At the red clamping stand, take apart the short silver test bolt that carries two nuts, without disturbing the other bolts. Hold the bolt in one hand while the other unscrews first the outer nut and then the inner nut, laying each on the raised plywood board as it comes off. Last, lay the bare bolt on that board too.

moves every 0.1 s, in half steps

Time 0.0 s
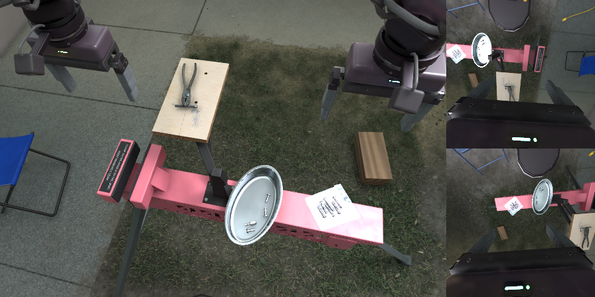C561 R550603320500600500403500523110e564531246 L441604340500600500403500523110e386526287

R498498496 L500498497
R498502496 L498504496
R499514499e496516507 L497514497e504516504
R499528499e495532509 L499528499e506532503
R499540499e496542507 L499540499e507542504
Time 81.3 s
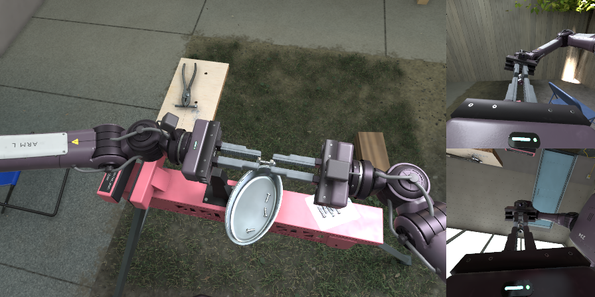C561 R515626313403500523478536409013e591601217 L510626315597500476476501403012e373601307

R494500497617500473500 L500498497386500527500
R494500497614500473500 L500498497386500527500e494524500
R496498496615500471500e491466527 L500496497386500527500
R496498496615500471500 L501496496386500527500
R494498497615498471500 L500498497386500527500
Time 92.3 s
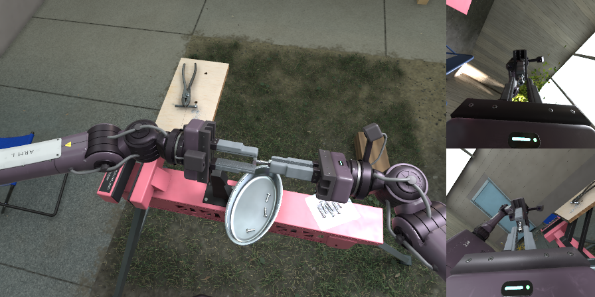C561 R515626313403500523516570569013e590597220 L509626315597500477510409540025e368616305

R499498499388500526500 L499498499612500472500e509474505
R499498499388500526500 L499498499611500473500
R497498497388500526500 L497500497611500473500
R498498496389500527500 L497500497614500473500
R497498497389500527500 L497498497612500472500e509474503
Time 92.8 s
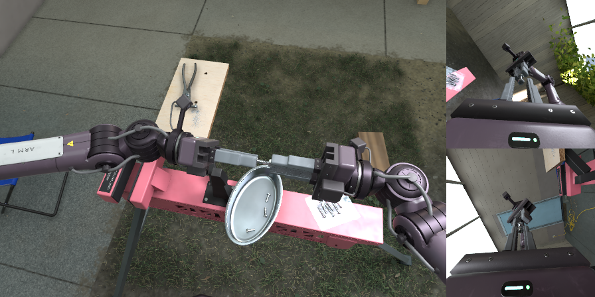C561 R515626313403500523493595470013e591603217 L509626315597500476485423438025e369610306

R497498497388500526500 L497498497611500473500
R497498497388500526500 L499498499612498472500
R498498496389500527500e500496506 L497498497612500472500e511476503
R498500496389500527500 L497498497612500474500
R497498497390500526500e500494508 L497498500611500473500
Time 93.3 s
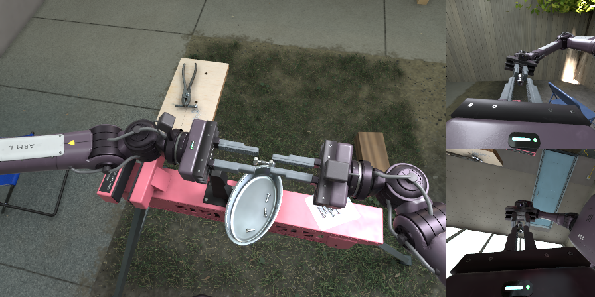C561 R515626313403500523477516404013e591605216 L509626315597500477477522405025e371602306

R497498497388500526500 L497500497612500472500
R497498497388500526500e500496508 L497500497612500472500
R497500497392500527500 L497498497607500475500
R497498497414500521500 L499496499586500479500e517476502
R498498496437500514500 L499498499565500484500
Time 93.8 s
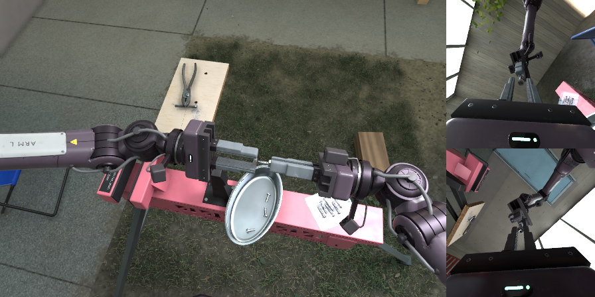C561 R515626313403500523485424436013e591605216 L509626315597500476493594468025e374596306

R498496496447500513500 L497500497553500487500
R497498497449500513500 L497498497551500487475e524468501
R496498499456500511500 L497500497544500489500e554432499
R499498499468500508500 L499498499532500492500e572418494
R500498497480500503500 L500496500520500497500e555444494
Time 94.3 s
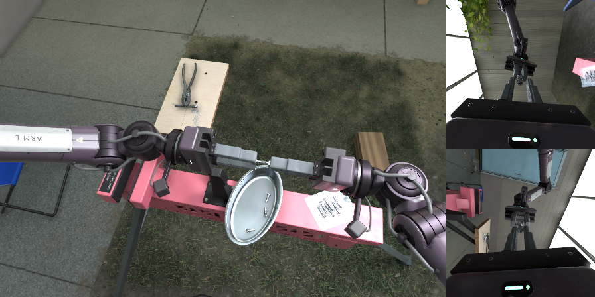C561 R515626313403500523494403475013e591606215 L509626315597500476503599511023e384582305

R498498496493500502500 L499496499507500498500
L496498499
hold
hold
hold
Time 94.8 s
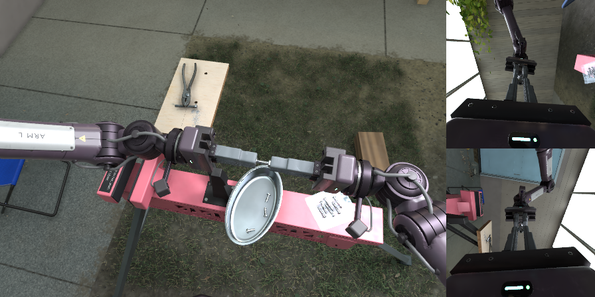C561 R515626313403500523495403478013e591606215 L509626315597500476504599514012e387580305

R498500496549500489500 L501500496454500511500e465544508
R498498496597500476500 L501500496404500522500e431588512
R491498497612500472500 L497498497386498527500e439588509
R490498499615500471500 L494496497386500527500e460570504
R494498497615500471500 L498498496386500527500
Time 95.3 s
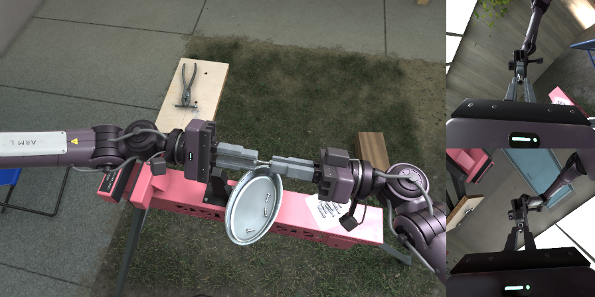C561 R515626313403500523482440422013e591605216 L509626315597500477487585449012e374596306

R497498497615500471500 L503498497388500526500
R497498497615500471500 L501498496388500526500
R496500496615500471500 L500498497386500527500e492526500
R494498497614500473500 L498498496386500527500
R494498497614500473500 L498498496386500527500
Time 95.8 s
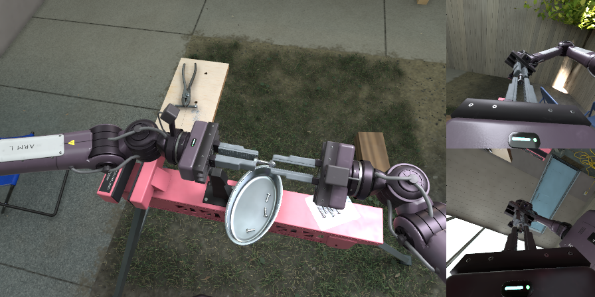C561 R515626313403500523481556419013e590600218 L509626315597500476477478405012e370605306

R496498499615500471500 L500498497386500527500e499522501
R496498499615500471500 L500498497386500527500
R497498497615500471500e489466529 L500498497386500527500
R496498496617500473500 L498498496386500527500
R494498497617500473500 L497498497388500526500e499522501
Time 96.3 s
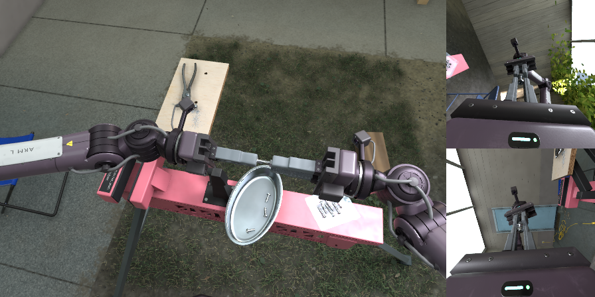C561 R515626313403500523503599514013e588592223 L509626315597500477495403478012e368612306

R494498497614500473500 L497500497388500526500
R497498497614500473500 L497500497386500527500
R497498497614500473500 L497500497386500527500e499524499
R497498497614500473500 L497500497386502527500
R497496497614500473500e483478536 L497498497386502527500
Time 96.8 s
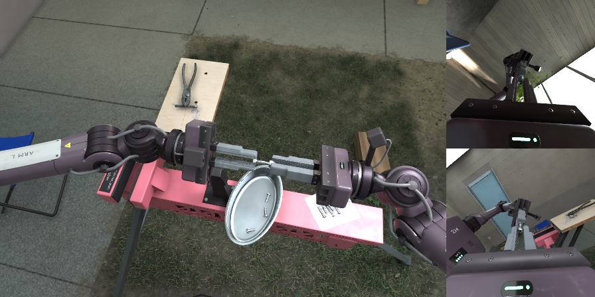C561 R515626313403500524523530593013e584584229 L508626315597499477518437576012e367619305

R497498497614498473500 L497500500386500527500e501522499
R496498499615498471500 L496500499386500527500
R497498497615500474500e495498514 L496500499386502527500e503520500
R497498497614500473500e500506506 L499500499388502528500
R498496496614500473500e500504506 L500498497388500528500
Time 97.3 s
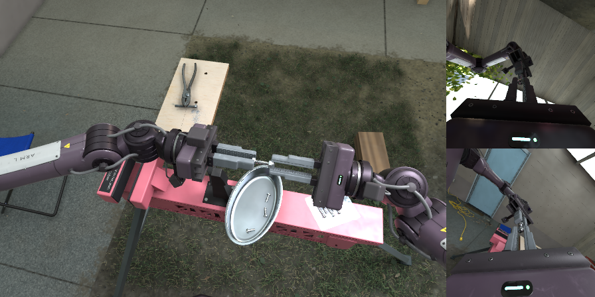C561 R515626313403500523516427566013e581580234 L508626315597500476521543588012e367624304

R498496496614498473500e502504504 L498498496386500527500
R497498497614500473500 L497498497386500527500
R497498497607500475500 L497498500393500525500
R497498497565500484500 L496498499434500514500
R497500497522500494500 L494498500479500505500
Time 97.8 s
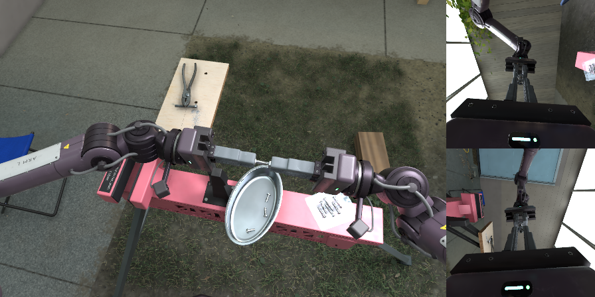C561 R515626313403500523496402482013e579578236 L508626315597500477504598518012e368631303

hold
L496498499
hold
R499498499
hold
